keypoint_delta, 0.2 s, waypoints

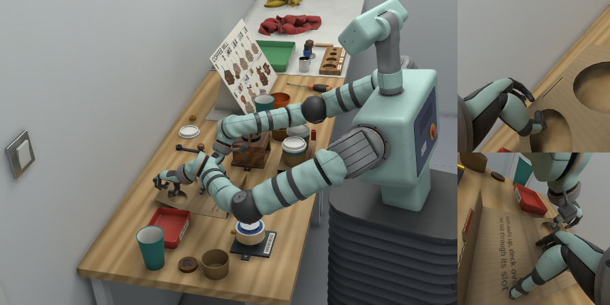R -121 1172 1637, 10 98 -18, -88 1 -47, 62, tips 13 -11 103, 13 91 103, 5 36 63. L -284 1156 1599, -32 94 10, 89 34 -31, 13, tips 15 -22 90, 15 -57 92, 6 -38 53. Base. Camera 1182, -3 54 84, 100 6 0

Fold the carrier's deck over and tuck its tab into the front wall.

R501508501484501492511500507t497510502i500503498m500500500 L519495493457484515482488507t501490496i501510495m500500500 B500500500
